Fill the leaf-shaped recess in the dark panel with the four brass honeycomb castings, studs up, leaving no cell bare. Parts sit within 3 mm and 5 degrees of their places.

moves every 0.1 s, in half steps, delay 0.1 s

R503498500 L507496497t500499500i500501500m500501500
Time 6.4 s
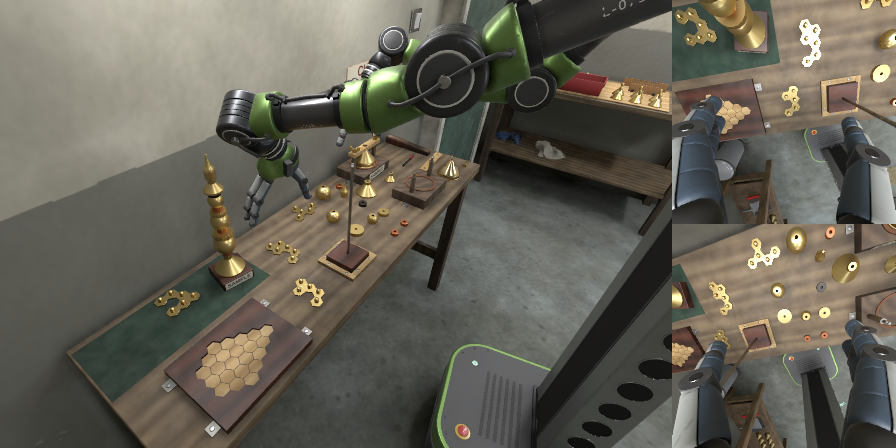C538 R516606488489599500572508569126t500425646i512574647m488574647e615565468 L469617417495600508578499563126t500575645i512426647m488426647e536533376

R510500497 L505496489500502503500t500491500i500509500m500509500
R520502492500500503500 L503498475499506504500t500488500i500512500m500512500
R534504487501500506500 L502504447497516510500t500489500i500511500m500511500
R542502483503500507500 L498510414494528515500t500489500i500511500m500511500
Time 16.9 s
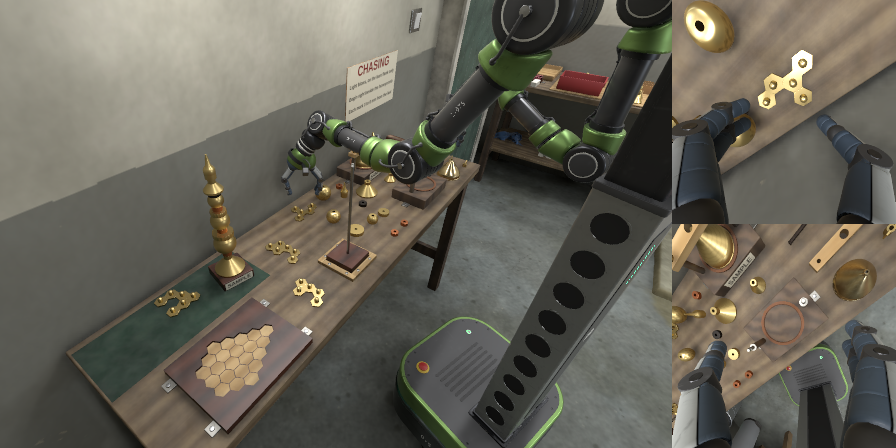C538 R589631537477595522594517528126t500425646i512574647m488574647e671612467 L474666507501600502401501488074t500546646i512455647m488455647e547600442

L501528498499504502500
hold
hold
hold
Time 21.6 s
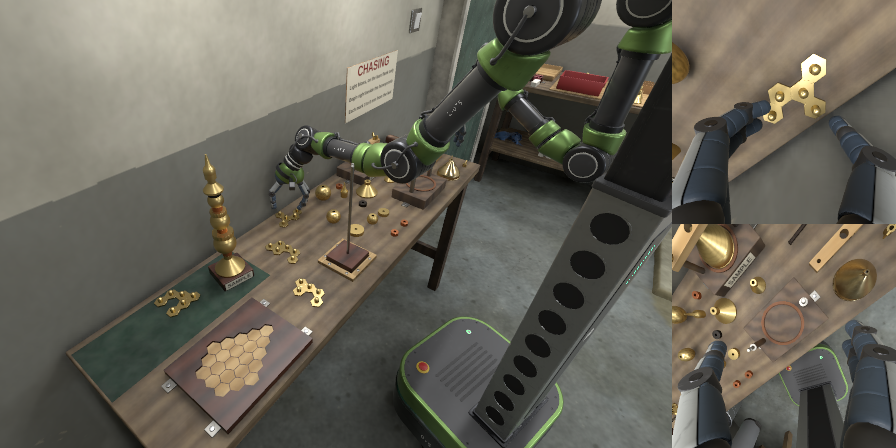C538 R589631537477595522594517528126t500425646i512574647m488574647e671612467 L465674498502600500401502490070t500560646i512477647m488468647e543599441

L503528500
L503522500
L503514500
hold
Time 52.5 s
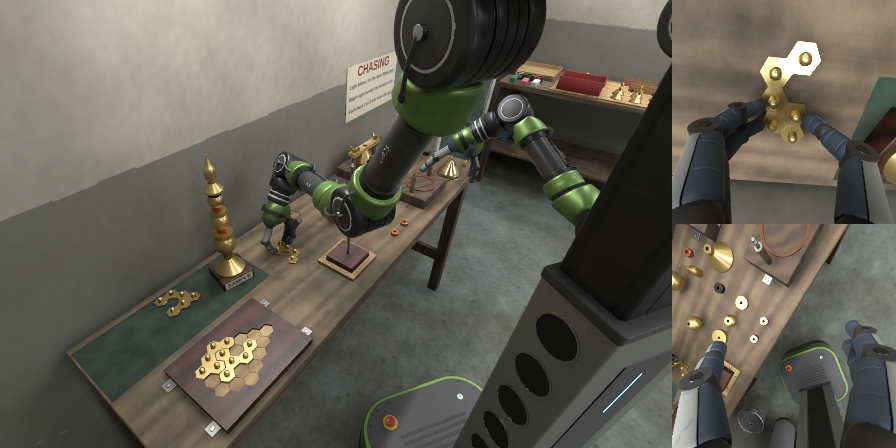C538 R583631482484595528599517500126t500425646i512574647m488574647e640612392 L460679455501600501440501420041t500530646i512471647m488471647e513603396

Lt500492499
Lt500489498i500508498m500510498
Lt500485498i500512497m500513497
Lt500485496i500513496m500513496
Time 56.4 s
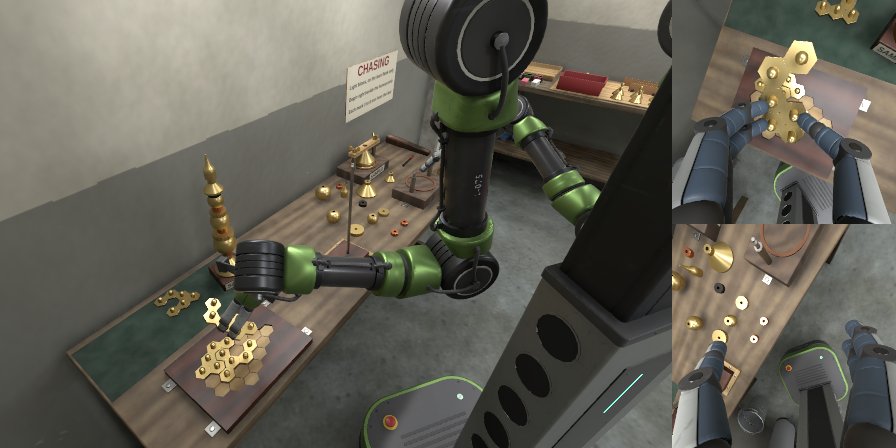C538 R583631482484595528599517500126t500425646i512574647m488574647e640612392 L452651363458591500528513595031t500523646i512475648m488475648e553610365

L500550453518418451500
L500556456513422455500
L499562460509430460500
L501568471504450471500
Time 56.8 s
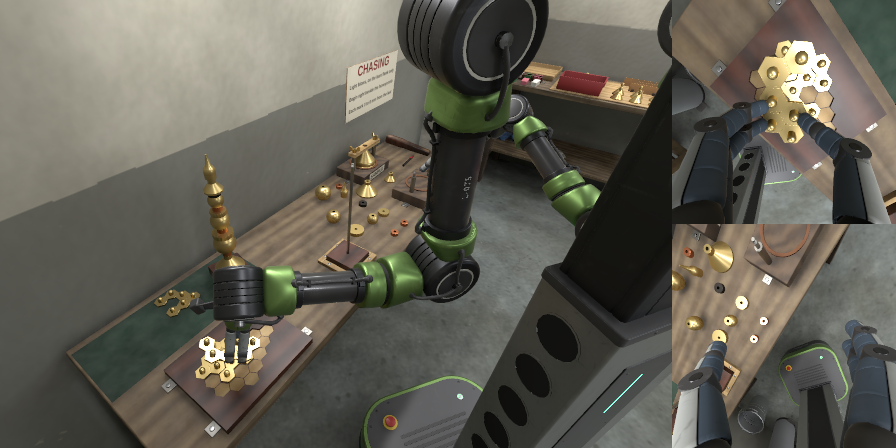C538 R583631482484595528599517500126t500425646i512574647m488574647e640612392 L452660356486599497485500599031t500523646i512475648m488475648e545612364

L501568481503468482500
L501550491
L504526495
hold
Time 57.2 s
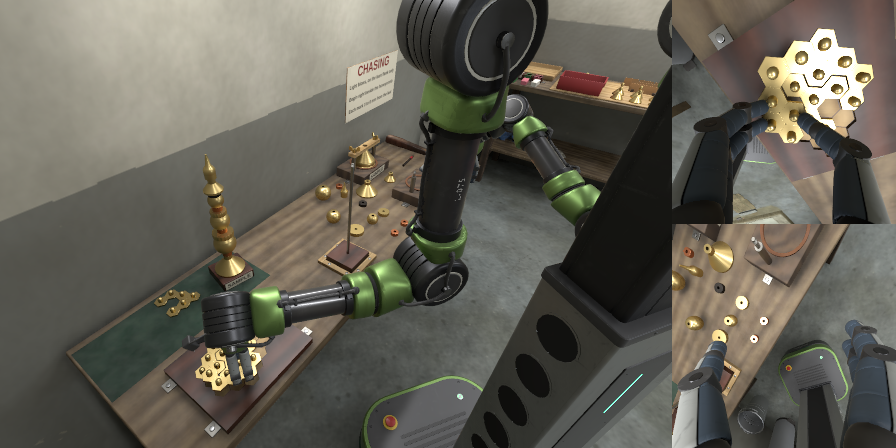C538 R583631482484595528599516500126t500425646i512574647m488574647e640612392 L452671352500600498462502593031t500523646i512475648m488475648e541612363

hold
hold
hold
L503502500499502504500
L504504501497502508500
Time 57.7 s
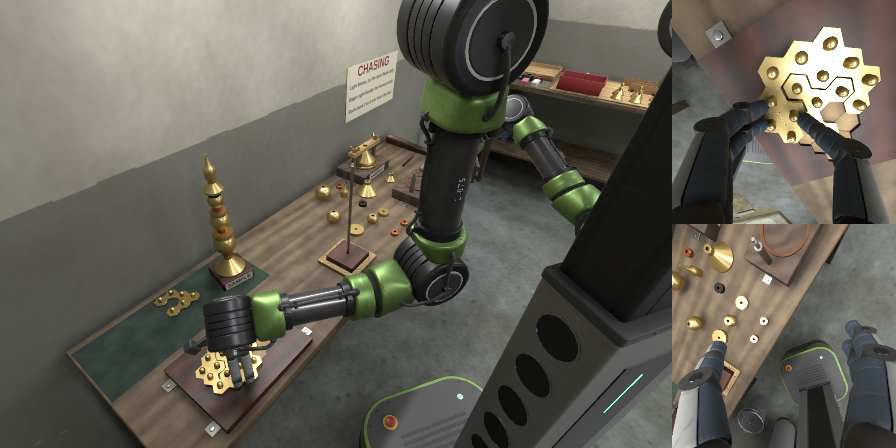C538 R583631482484595528599516500126t500425646i512574647m488574647e640612392 L453672352500600498462502592031t500523646i512475648m488475648e541612363

L504506501
L504506501498500506500
L502506501
L500508500
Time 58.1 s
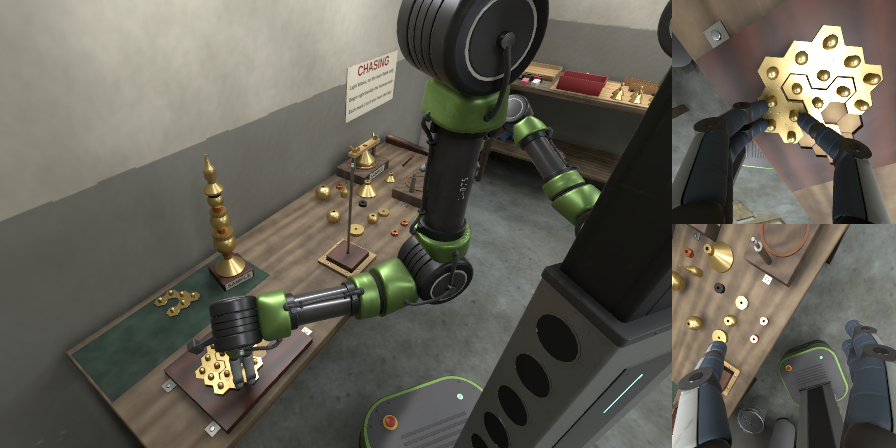C538 R583631482484595528599516500126t500425646i512574647m488574647e640612392 L453674352497600497463502593031t500523646i512475648m488475648e543612364

L501508498
L502508497
hold
hold
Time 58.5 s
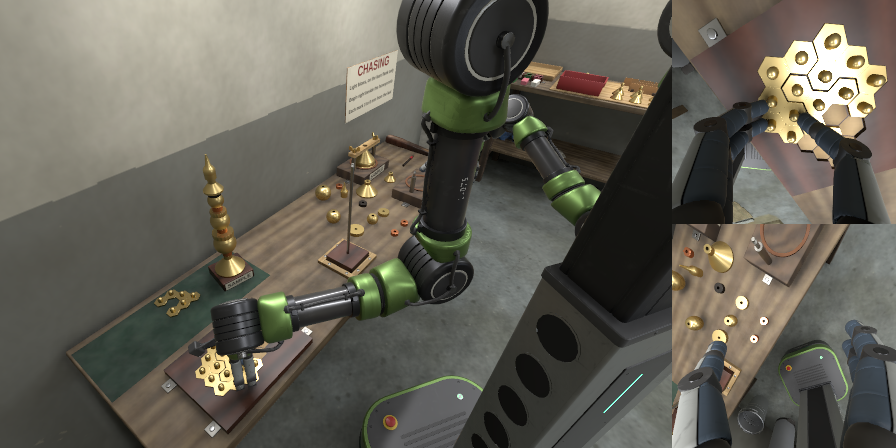C538 R583631482484595528599516500126t500425646i512574647m488574647e640612392 L453675352496600497462501593031t500523646i512475648m488475648e543612364

L501498498
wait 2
Lt500499500i500503500m500503500
Lt500499500i500501500m500501500
L501496498t500501500i500499500m500499500
L501492498t500502500i500497500m500497500
L500468500t500503499i500496499m500496499
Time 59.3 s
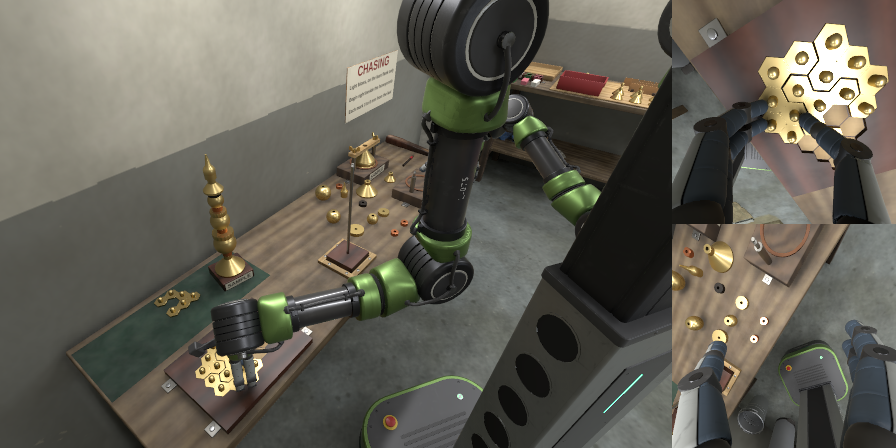C538 R583631482484595528599517500126t500425646i512574647m488574647e640612392 L453675352496600497462501593035t500526647i512474648m488474648e543612364

L496442505499500504500t500507499i500493499m500493499
L482428521500498517500t500514499i500487499m500487499
L466430537500494530500t500518499i500484499m500484499
L454446550505492541500i500488499m500488499
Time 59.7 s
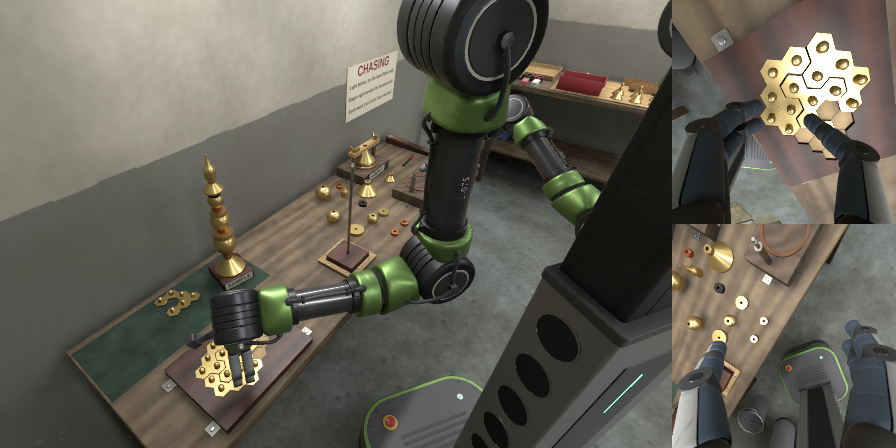C538 R583631482484595528599516500126t500425646i512574647m488574647e640612392 L452668353493600497462501593050t500533646i512466647m488466647e544612364

L446460557506492546500t500507500m500494500
L443474562509492549500i500498500m500498500
L439482564512492548500
L429488570518492547500
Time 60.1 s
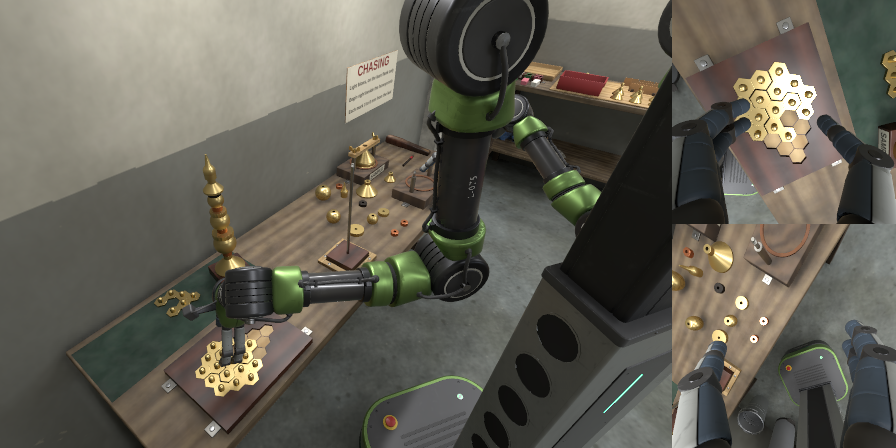C538 R583631482484595528599517500126t500425646i512574647m488574647e640612392 L443661362471596498459489591074t500546646i512455647m488455647e551611365

L419492577519492541500
L410496586521490525500
L404498591519490504500
L404500588515490483500
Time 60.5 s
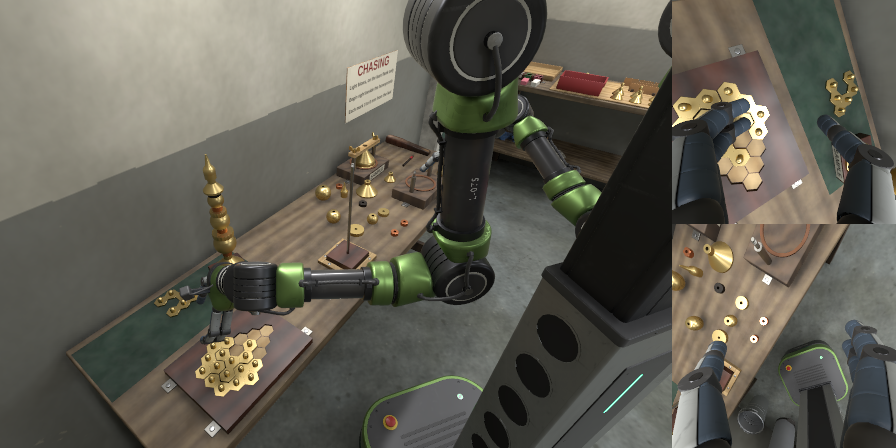C538 R583631482484595528599517500126t500425646i512574647m488574647e640612392 L430659374450587504459472587075t500546646i512455647m488455647e551611362

L410502583509492467500
L418504576502492457500
L424506571498490452500
L427508566494490451500
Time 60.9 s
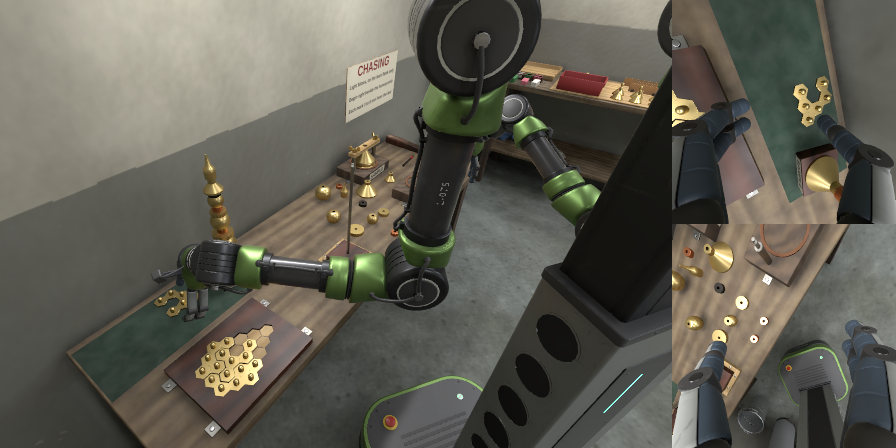C538 R583631482484595528599517500126t500425646i512574647m488574647e640612392 L415660388462592507451473583075t500546646i512455647m488455647e531612361

L433512562492490453500
L438524559491492454500
L445536552492492460500
L463550535493494473500
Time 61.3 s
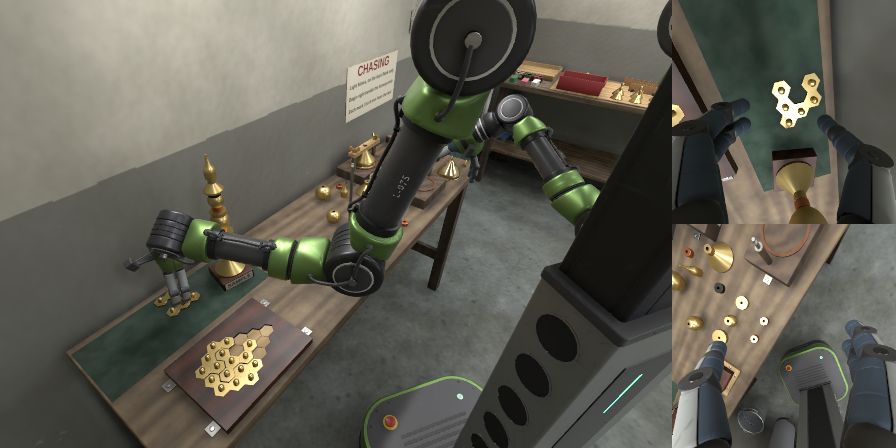C538 R583631482484595528599517500126t500425646i512574647m488574647e640612392 L404663398488599503442491581075t500546646i512455647m488455647e506608366

L480556520496496485500
L495544506
L502524501
hold
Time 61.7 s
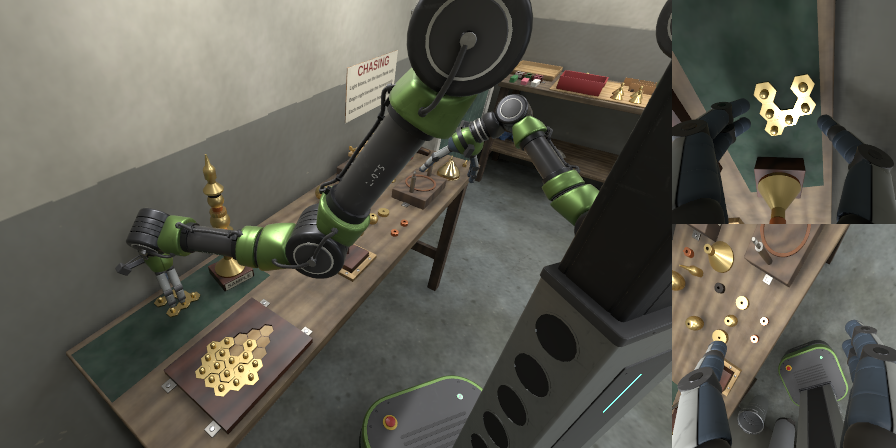C538 R583631482484595528599516500126t500425646i512574647m488574647e640612392 L399672403501600499439501579075t500546646i512455647m488455647e493603370

hold
hold
hold
hold
hold
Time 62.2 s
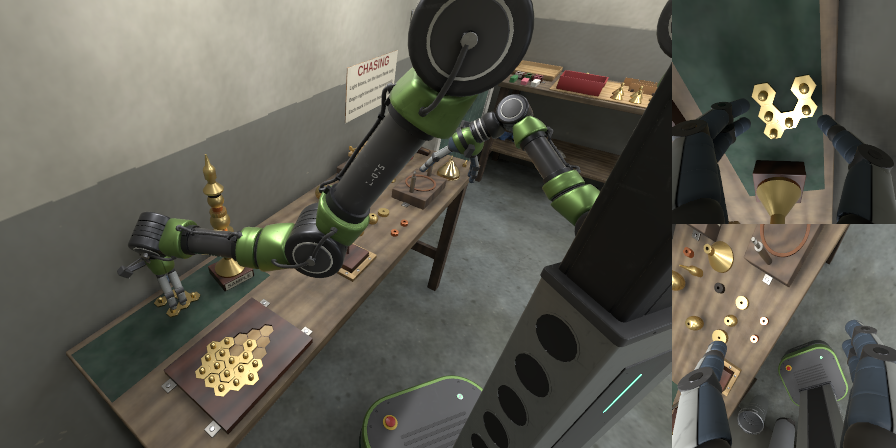C538 R583631482484595528599516500126t500425646i512574647m488574647e640612392 L399673403500600500439501579075t500546646i512455647m488455647e493603370

L502496501
hold
hold
Lt500499500i500501500m500509500
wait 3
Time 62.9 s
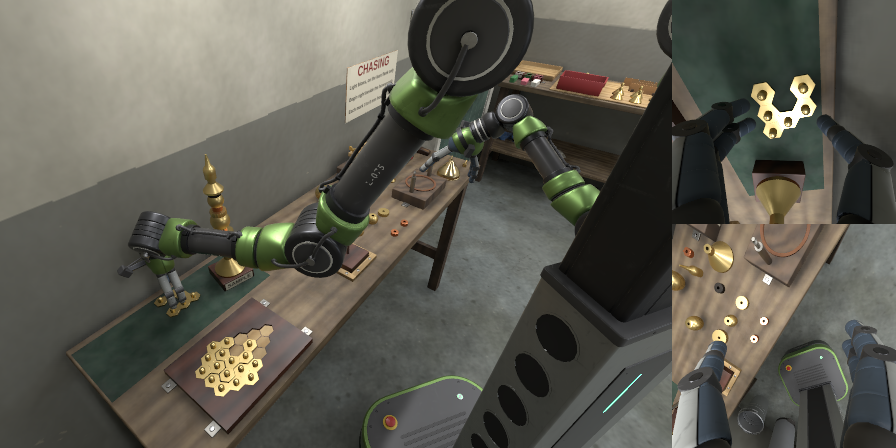C538 R583631482484595528599516500126t500425646i512574647m488574647e640612392 L399673403500600500439501579070t500546646i512455647m488462647e493603370

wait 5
L503502500
L503508500498500499500
L503520500
L501528498
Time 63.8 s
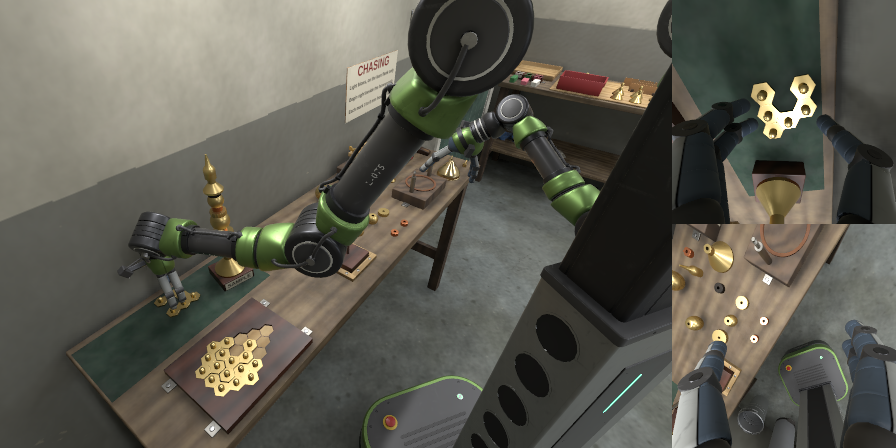C538 R583631482484595528599516500126t500425646i512574647m488574647e640612392 L399674403501600499439501579069t500546646i512456647m488464647e493603370

L501528498
L503522500
L503512500
hold
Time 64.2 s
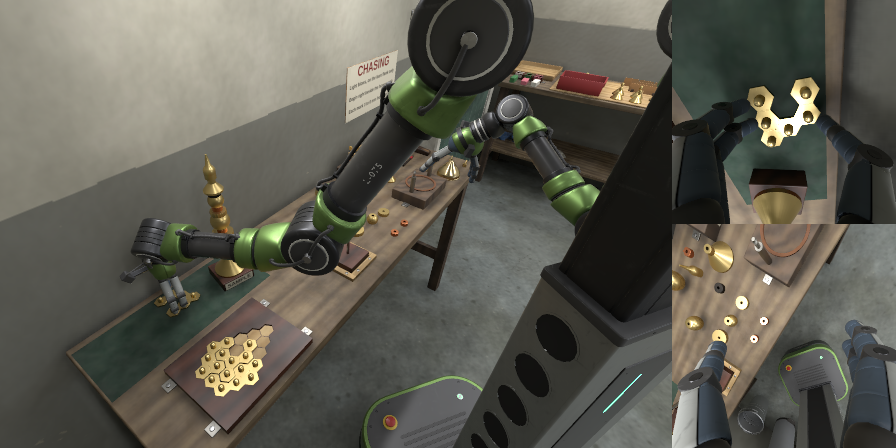C538 R583631482484595528599516500126t500425646i512574647m488574647e640612392 L399678403501600499439502579069t500546646i512456647m488464647e491602371

hold
hold
Lt500491500i500508500m500509500
hold
Li500507500
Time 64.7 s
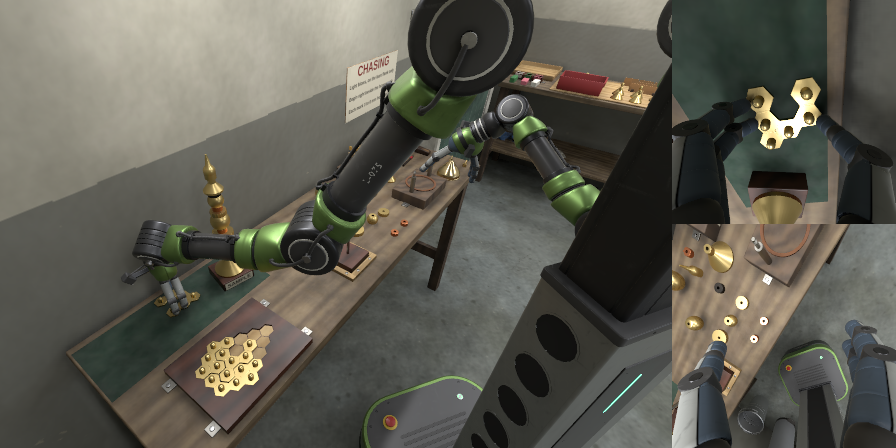C538 R583631482484595528599516500126t500425646i512574647m488574647e640612392 L399679403501600499439502579065t500544646i512457647m488465647e491602371

Lt500491499i500510499m500511499
Lt500486499i500514499m500513498
Lt500482497i500514498m500514497
Lt500480497i500514498
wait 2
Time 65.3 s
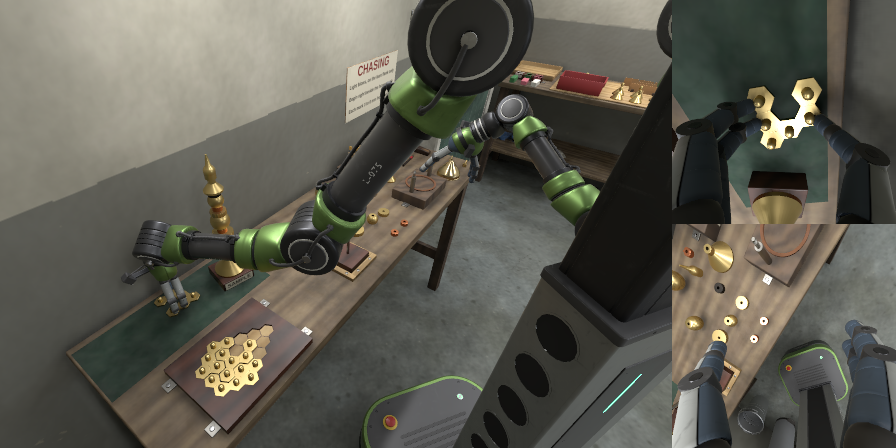C538 R583631482484595528599516500126t500425646i512574647m488574647e640612392 L399679403501600499439502579060t500541646i512461647m488468647e491602371

L504468498
L509438494502500504500
L523416485505494514500
L543412475508490523500
L564426463511484533500
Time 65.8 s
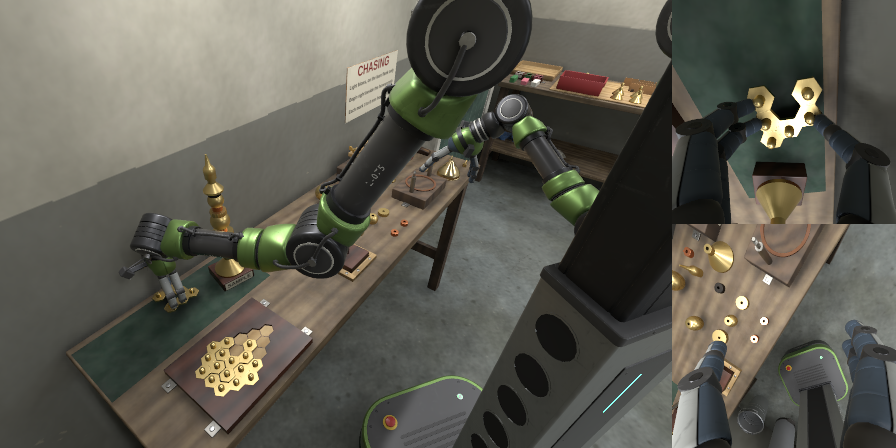C538 R582631482484595528599516500126t500425646i512574647m488574647e640612392 L400672402499600500438500579060t500541646i512461647m488468647e495604370

L576440456513482539500
L584454452515480541500
L588464450518478540500
L597474445517474537500
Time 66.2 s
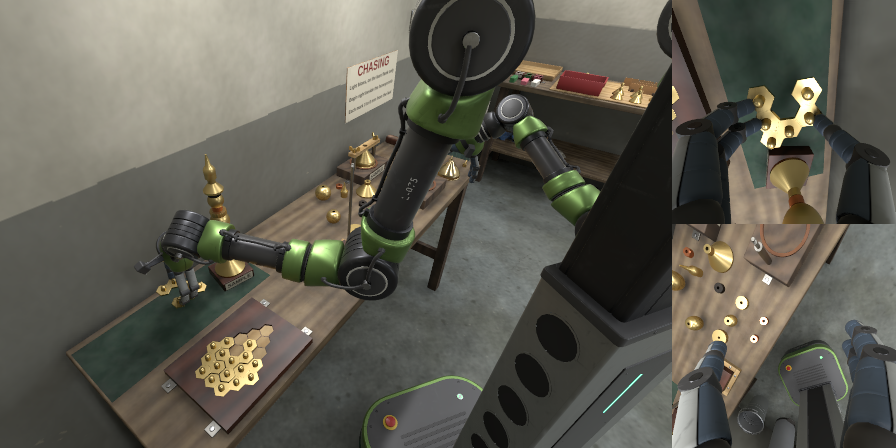C538 R583631482484595528599516500126t500425646i512574647m488574647e640612392 L410662396479598505433482572060t500541646i512461647m488468647e518611364

L606484439515472531500
L613490434511470513500
L613494434506470492500
L602500438500472473500
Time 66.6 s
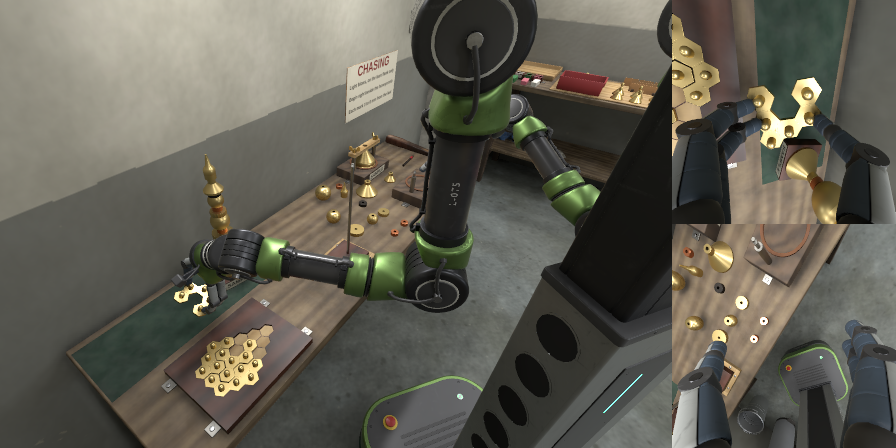C538 R583631482484595528599516500126t500425646i512574647m488574647e640612392 L426659388462592509428464560060t500541646i512461647m488468647e546612359

L592506445498474462500
L581512450495476456500
L574518452493478455500
L569530456493480455500
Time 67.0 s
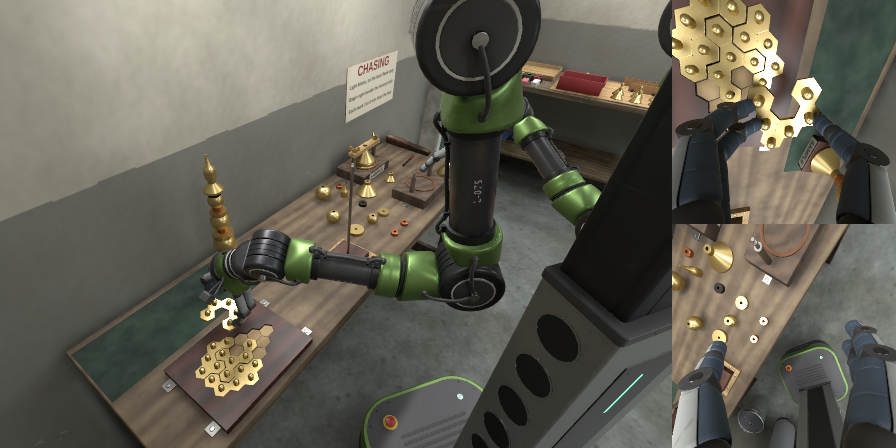C538 R583631482484595528599517500126t500425646i512574647m488574647e640612392 L442660378476597504415477548060t500541646i512461647m488468647e556610359

L561544460494482461500
L544556470496486472500
L526562482497492483500
L513546492
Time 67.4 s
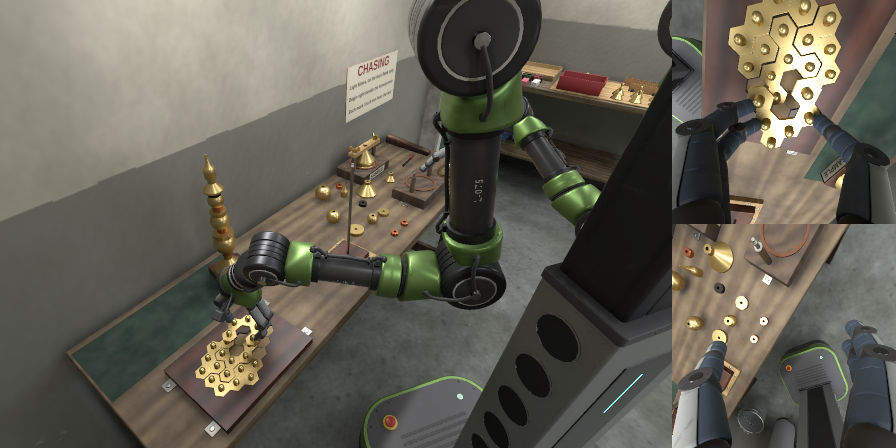C538 R583631482484595528599517500126t500425646i512574647m488574647e640612392 L452666372498600500408498539060t500541646i512461647m488468647e556610360

L505526496
hold
hold
hold
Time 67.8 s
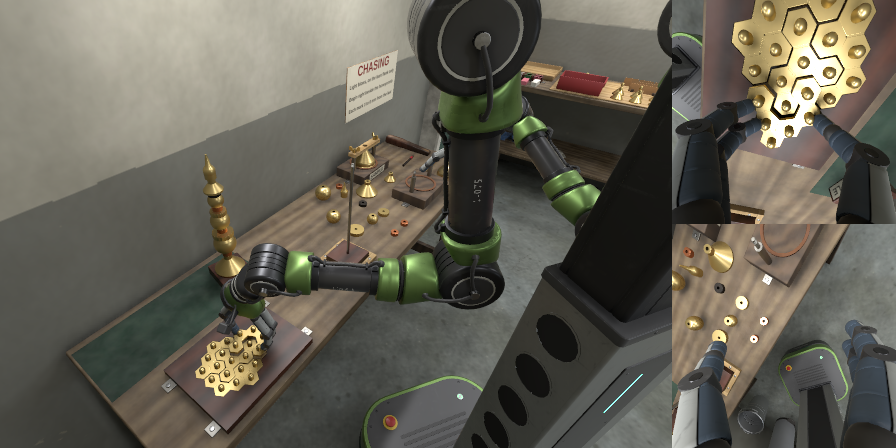C538 R583631482484595528599516500126t500425646i512574647m488574647e640612392 L454673371501600499407501538060t500541646i512461647m488468647e555610360

hold
L498500499503500500500
L498502499507500497500
L498506499
L500506497
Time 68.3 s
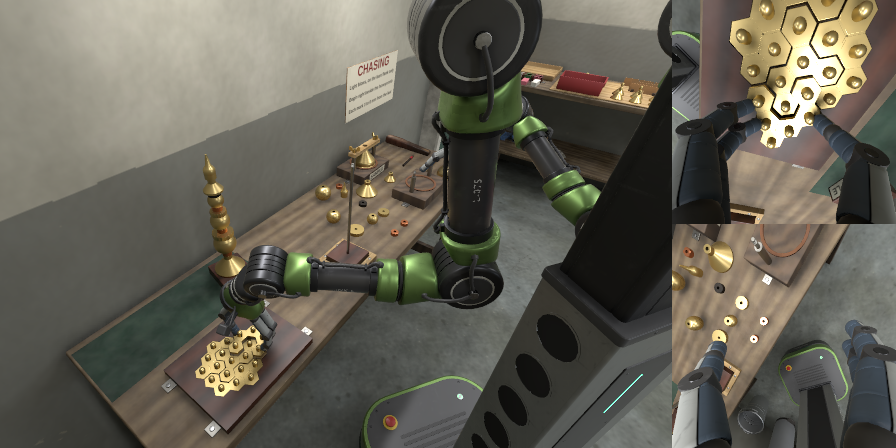C538 R583631482484595528599517500126t500425646i512574647m488574647e640612392 L454673371502600501407501538060t500541646i512461647m488468647e555610360

L500508497
L500508497
L501508498
L501506498
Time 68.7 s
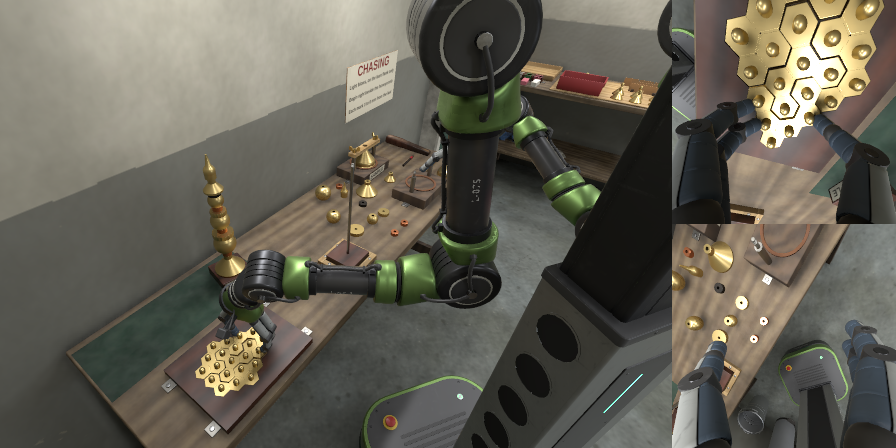C538 R583631482484595528599517500126t500425646i512574647m488574647e640612392 L454675371502600502407501538060t500541646i512461647m488468647e554610360

L501504498
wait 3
Lt500498500i500502500m500502500
Lt500499500i500500501m500501500
L501496498t500501500i500499500m500499500
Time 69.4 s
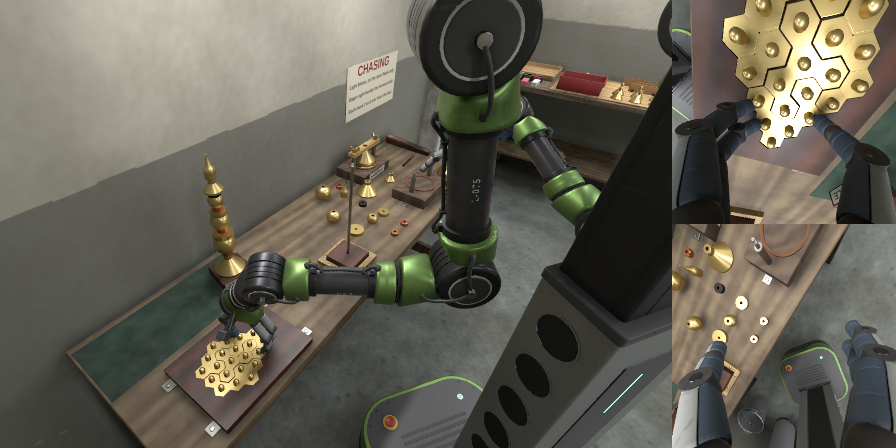C538 R583631482484595528599517500126t500425646i512574647m488574647e640612392 L454676371502600502407501538062t500542646i512460647m488467648e554610360

L501490498t500502500i500498500m500498500
L501468498t500503500i500497500m500496500
L502442497500500503500t500508500i500493500m500488500
L508422489498500513500t500513500i500487499m500480499
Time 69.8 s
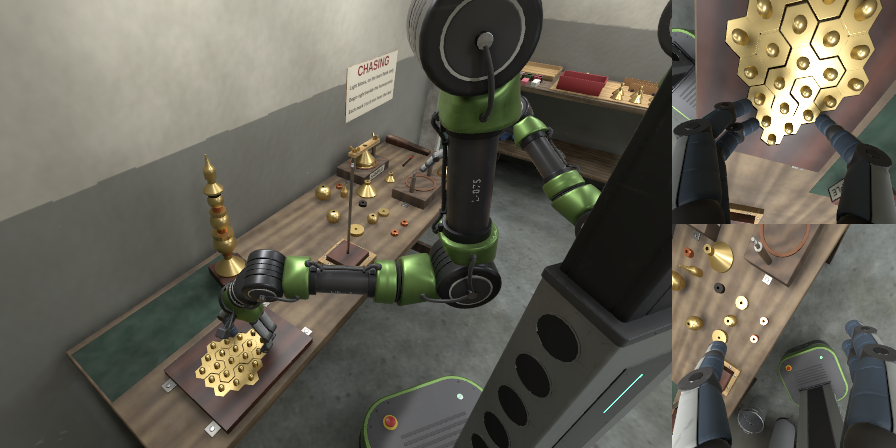C538 R583631482484595528599517500126t500425646i512574647m488574647e640612392 L453673371502600502407501538068t500545646i512457647m488464648e554610360

L514414478498500526500t500509500i500490499m500484499
L518424469497502538500
L521438464495502544500
L521450461495500548500
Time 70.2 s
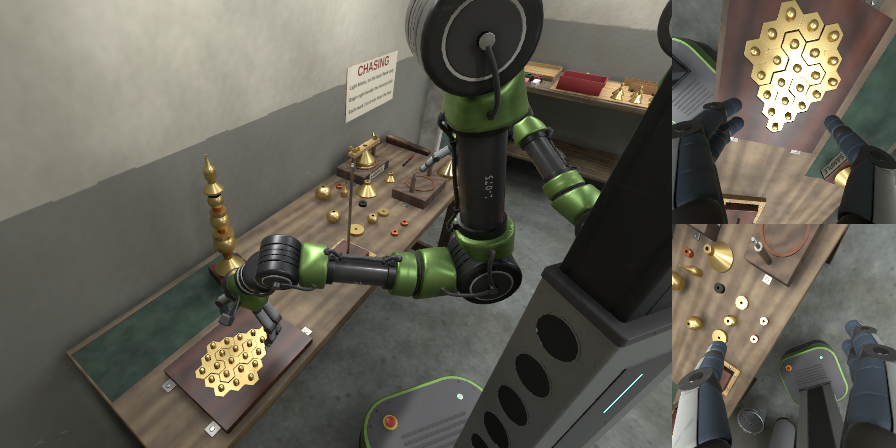C538 R583631482484595528599516500126t500425646i512574647m488574647e640612392 L455660368488599501408488538092t500555646i512446647m488447647e562608361

L522456459495500548500
L521462461496500546500
L519466464495500541500
L516470467496498536500
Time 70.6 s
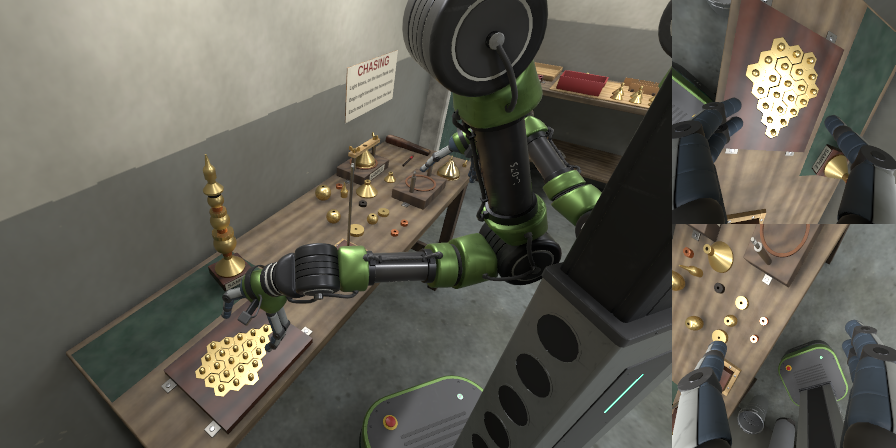C538 R583631482484595528599517500126t500425646i512574647m488574647e640612392 L458653362463593499415466539092t500555646i512446646m488446647e577602366

L514472471496498532500
L513476472498498530500
L512478474497500528500
L510478475497500528500
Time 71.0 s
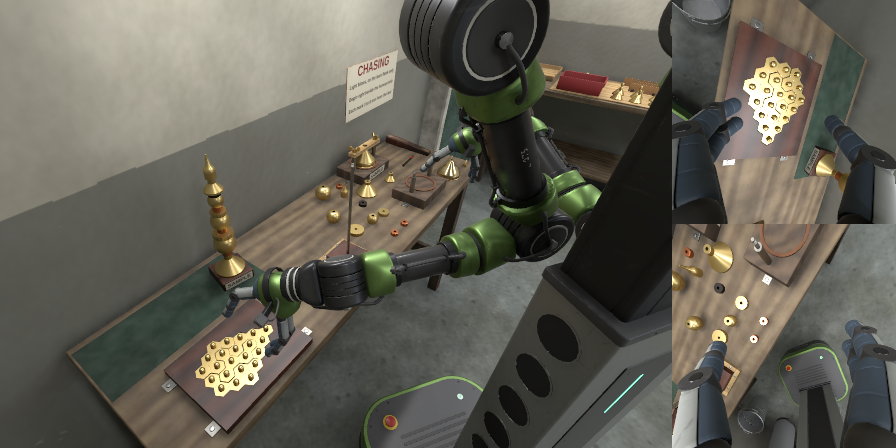C538 R583631482484595528599517500126t500425646i512574647m488574647e640612392 L460649357447585497421452539092t500555646i512446646m488446647e584597375

L509478477497500528500
L510480480497500525500
L507482480498500523500
L503486485498500516500
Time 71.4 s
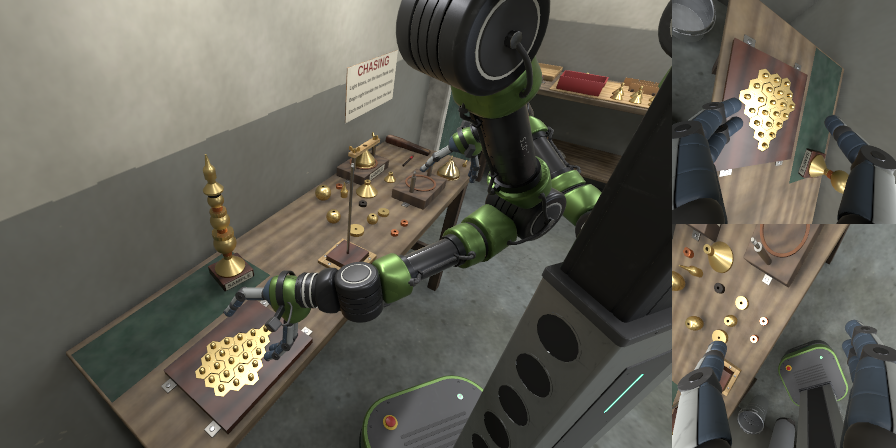C538 R583631482484595528599517500126t500425646i512574647m488574647e640612392 L461645354435576495429442540092t500555646i512446646m488446647e585593385

hold
L501498496
hold
hold
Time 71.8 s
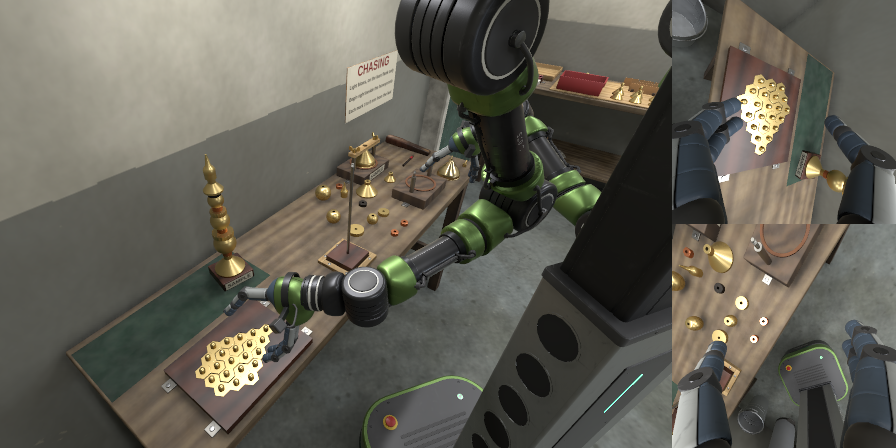C538 R583631482484595528599517500126t500425646i512574647m488574647e640612392 L461644353431572495432439541092t500555646i512446646m488446647e584593390

hold
hold
hold
L500500497
L498500496
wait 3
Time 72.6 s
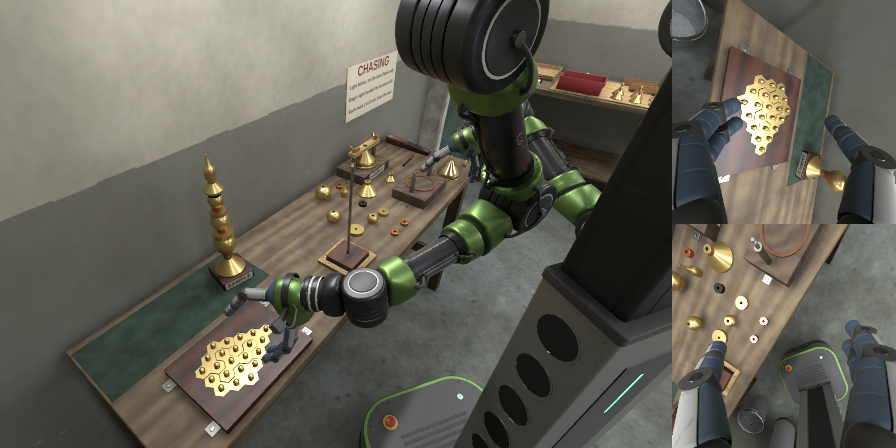C538 R583631482484595528599517500126t500425646i512574647m488574647e640612392 L461644353431572495432439541092t500555646i512446646m488446647e583593390

hold
L501500498
hold
hold
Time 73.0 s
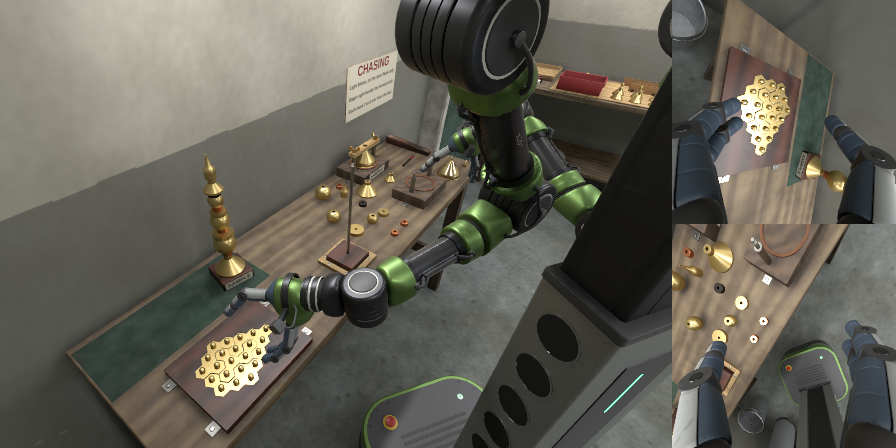C538 R583631482484595528599517500126t500425646i512574647m488574647e640612392 L461644353431572495432439541092t500555646i512446646m488446647e583593390

hold
hold
hold
hold
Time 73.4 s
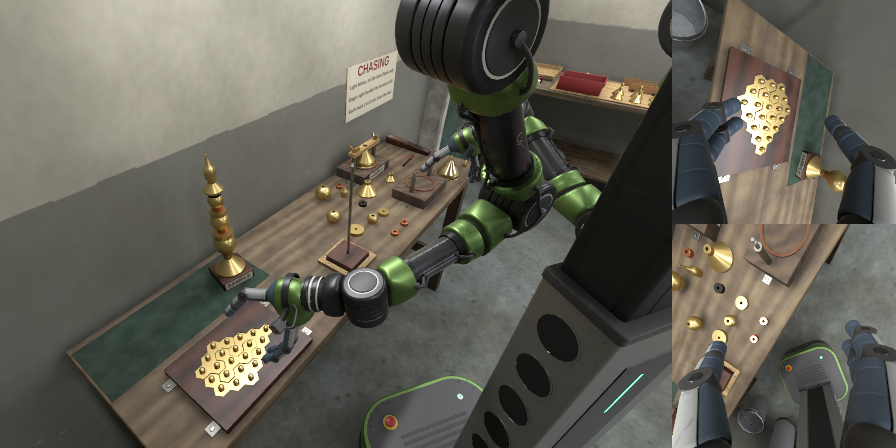C538 R583631482484595528599517500126t500425646i512574647m488574647e640612392 L461644353431572495432439541092t500555646i512446646m488446647e583593390

done
